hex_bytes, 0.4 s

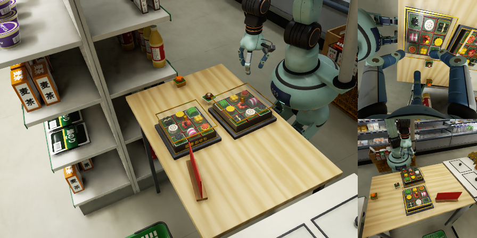R 221 688 1034, -1 100 -1, -99 -1 -10, 60, tips 0 -38 147, 33 19 146, -33 19 147. Base. Camera 927, -6 67 74, 100 10 0

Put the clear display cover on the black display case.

done
